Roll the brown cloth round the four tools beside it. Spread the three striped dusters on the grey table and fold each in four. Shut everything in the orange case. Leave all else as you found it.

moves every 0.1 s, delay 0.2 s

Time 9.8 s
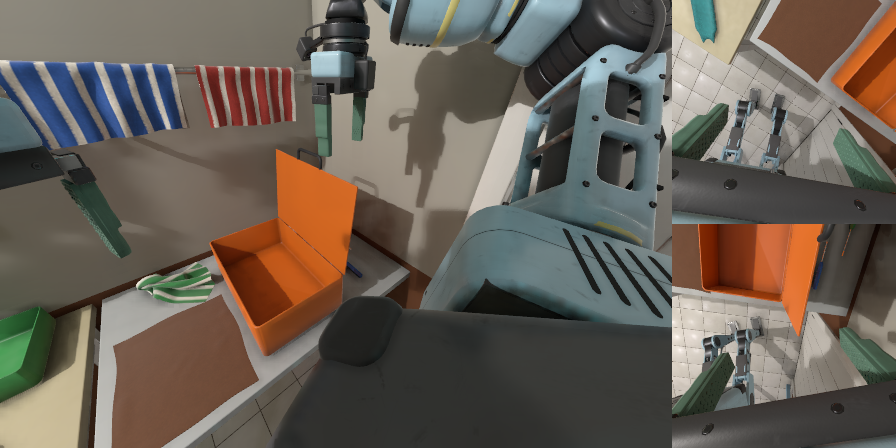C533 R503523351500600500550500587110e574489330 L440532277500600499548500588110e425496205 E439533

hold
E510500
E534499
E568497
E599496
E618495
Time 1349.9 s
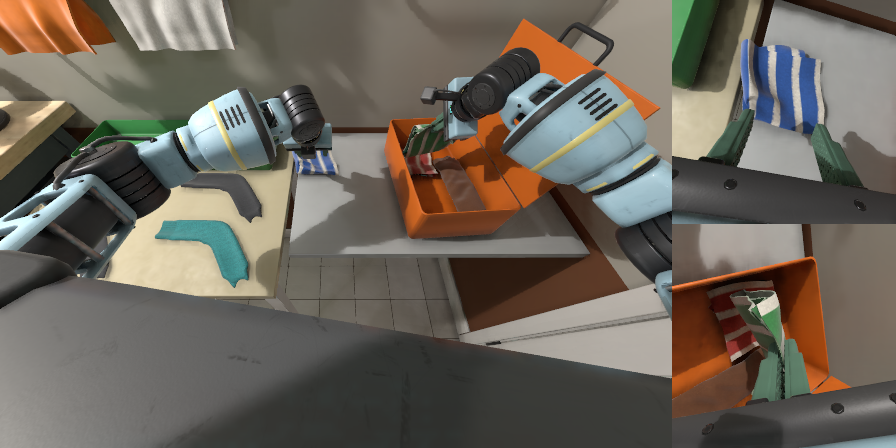C557 R563585381494577564493436577004e604554280 L483604379499585552600500503060e419559310 E509557

R500507502 L500501500
hold
hold
hold
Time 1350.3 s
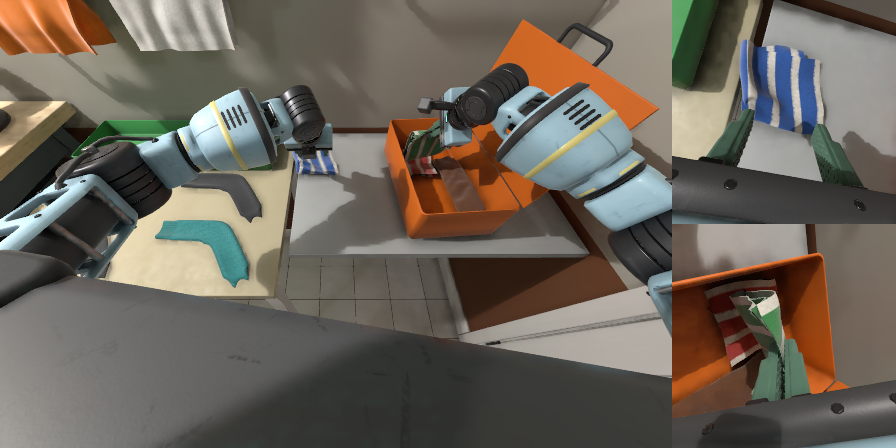C557 R563589382494577564493436576004e604555280 L483604379499585552600500503060e420559310 E509557

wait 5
R500501501500501500500
R500503503499503500500
R500505505497504500500
R501506508496506500500
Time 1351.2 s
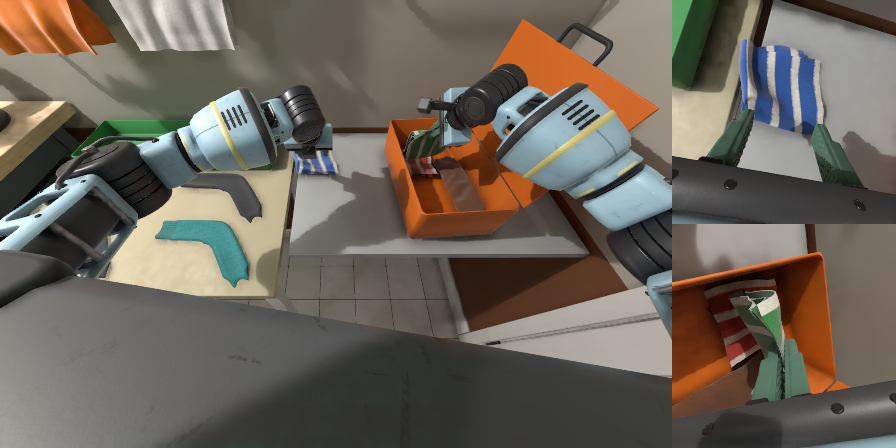C557 R563589382495577564495436577004e603555281 L483604379499585552600500503060e419559310 E509557

R500507509496507500500
R500508509495507500500
R500507508495507500500
R500507507496506500500
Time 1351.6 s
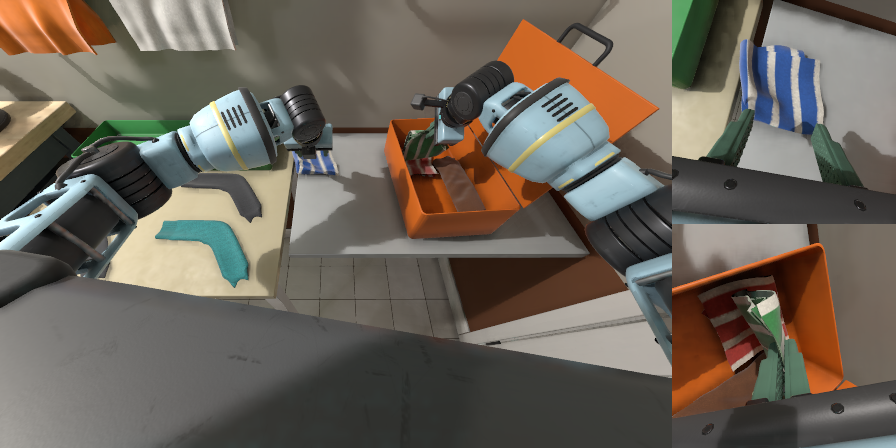C557 R564592386501581559502441581004e595554285 L483604379499585552600500503060e420559310 E509557

R500509503498504500500
R501510500499503500500
R502510498500501500500
R501509497
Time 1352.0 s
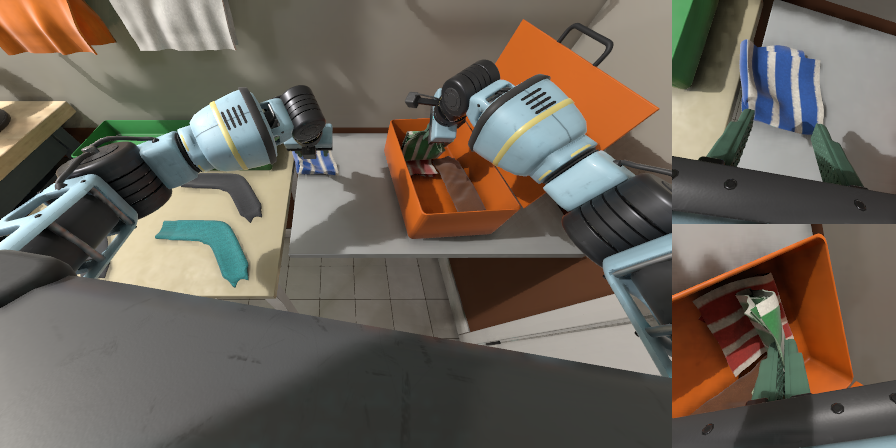C557 R564596388505583555508444583004e591554287 L483604379499585552600500503060e420559310 E509557

R501510496501499500500
R501510495501498500500
R502510493501498500500
R502509491501498500500
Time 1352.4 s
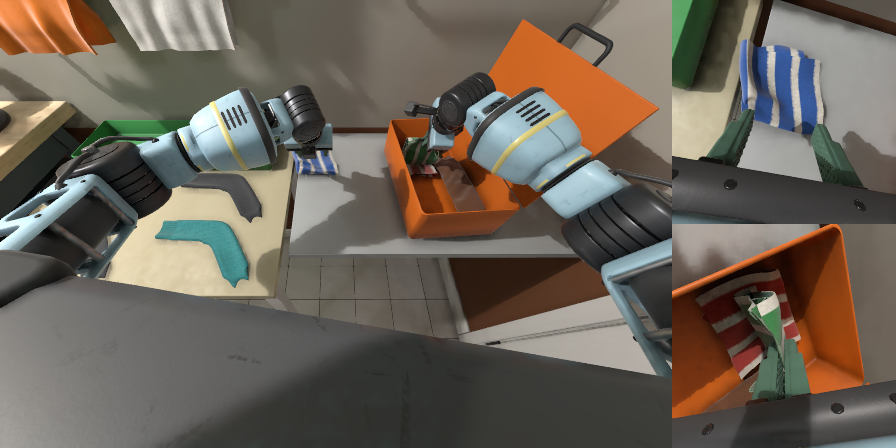C557 R564600386504582556507443582004e593557285 L483604379499585552600500503060e420559310 E509557

R502508489501497500500
R502508488500497500500
R503508488500497500500
R503509488500497500500
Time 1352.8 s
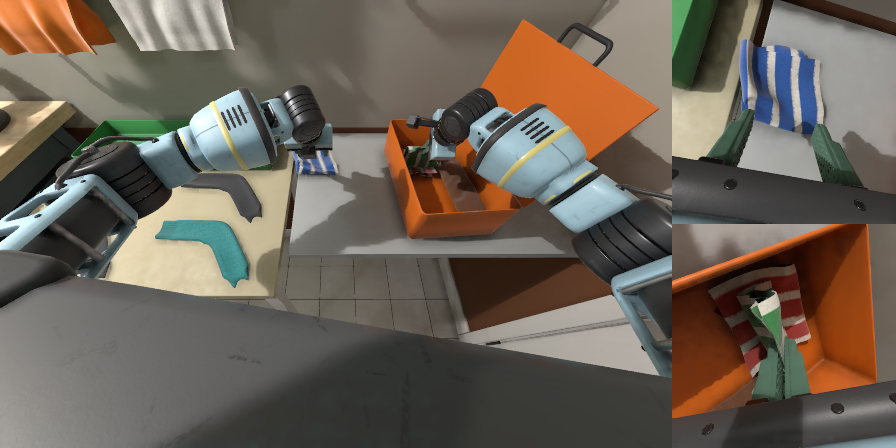C557 R565604382502582558503442582004e598560282 L483604379499585552600500503060e419559310 E509557

R502508488501496500500
R502508488500496500500
R503508487499497500500
R503506487498497500500
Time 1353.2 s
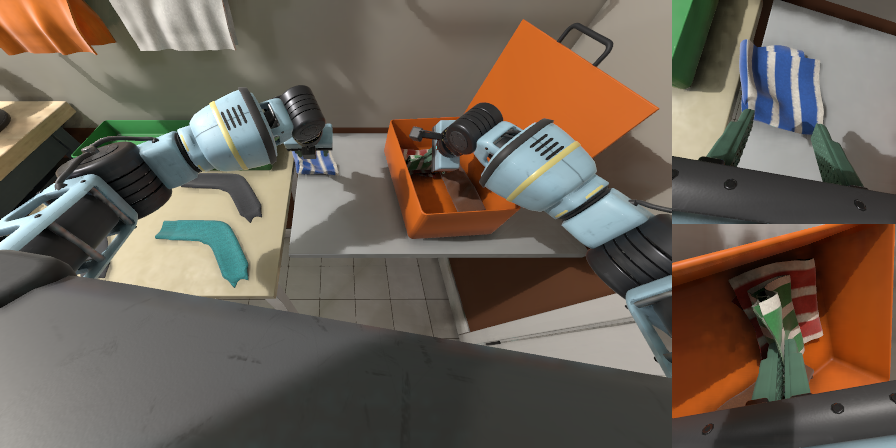C557 R566607376499581558499442581004e604563277 L483604379499585552600500503060e419559310 E509557

R503506486497497500500
R502506485497497500500e511498493
R502505485497497500500
R502504485497498500500
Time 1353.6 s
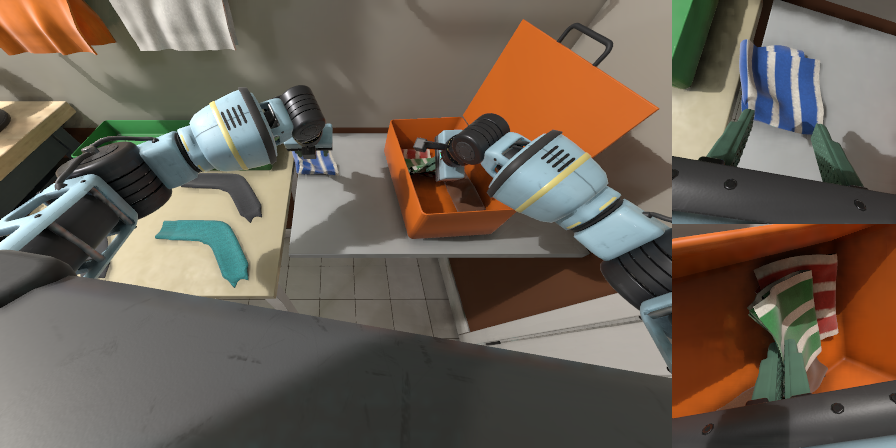C557 R567610370497583555495445583004e608563274 L483604379499585552600500503060e420559310 E509557

R502505486496498500500
R502504487496498500500
R501503489496499499500
R501503490495500499500
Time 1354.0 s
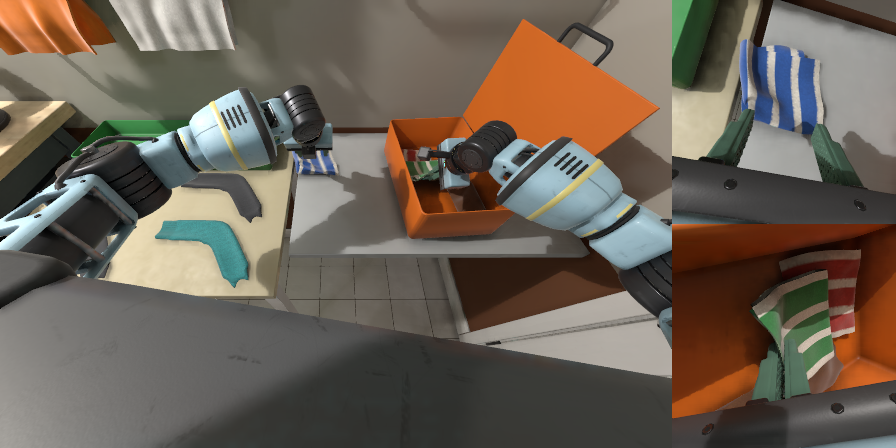C557 R568612364495586551493449586004e612563271 L483604379499585552600500503060e420559310 E509557

R500502493
R500502495498500500500
R500501497
hold
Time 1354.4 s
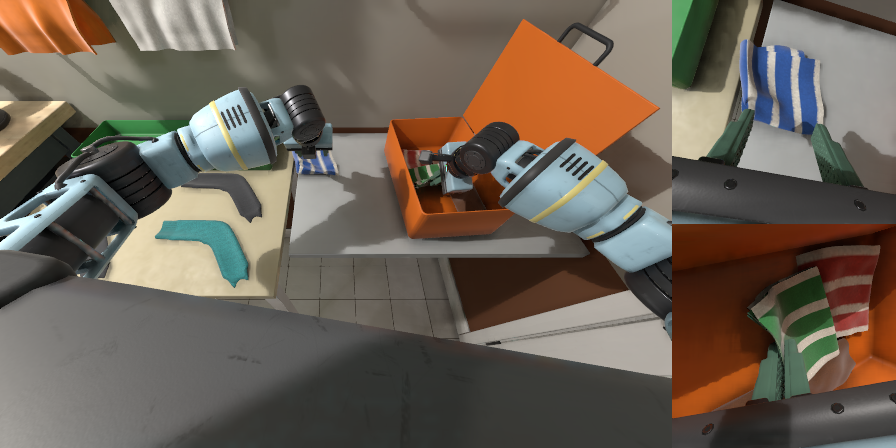C557 R568613361496588547492453588004e612563271 L483604379499585552600500503060e420559310 E509557

hold
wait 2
R499502500
R497503500
R495505500
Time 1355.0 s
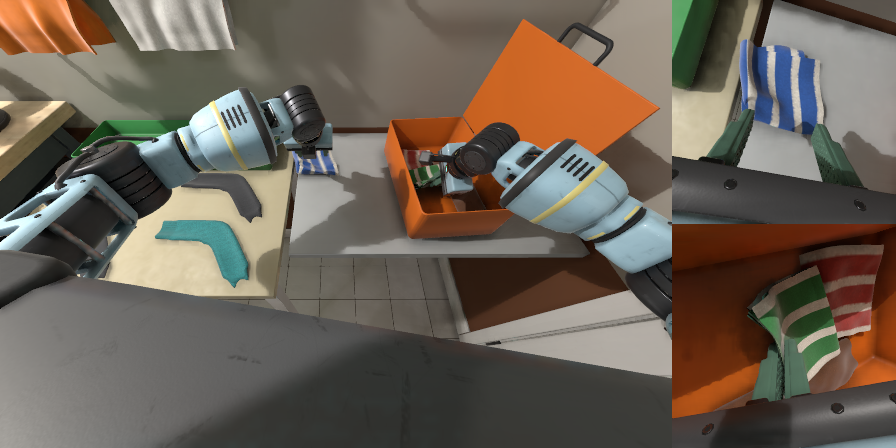C557 R568613360496588547492453588004e612563271 L483604379499585552600500503060e419559310 E509557

R494506500499500500500
R494507500
R496508500
R498509500
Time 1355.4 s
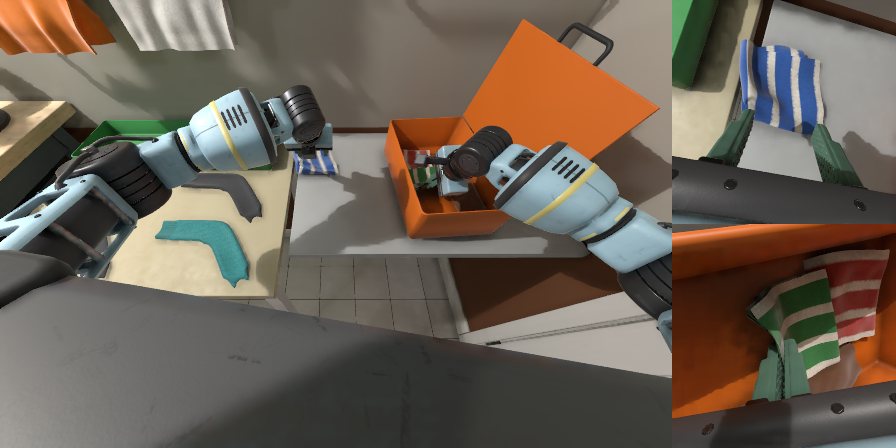C557 R566616360496589546492454588004e611564272 L483604379499585552600500503060e420559310 E509557

R499509500
R498509500499500499500
R498509500499500499508
R499507500
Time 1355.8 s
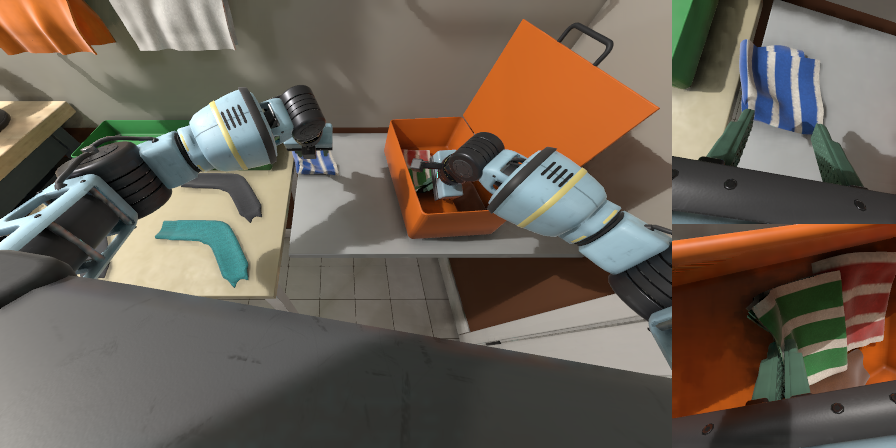C557 R565619360496589545492454589004e609566272 L483604379499585552600500503060e419559310 E509557

R500505500500500500510
R500502500499500500505
hold
R500499500499500500504
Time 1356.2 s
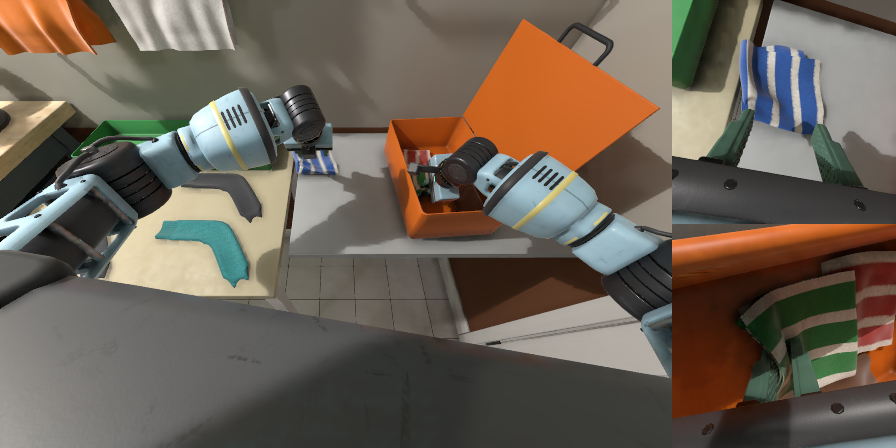C557 R565622360496589545492455589009e608567272 L483604379499585552600500503060e419559310 E509557

R500499500499500500507
R500498499498500500500
R500498497498500500500
R500497496497500500500
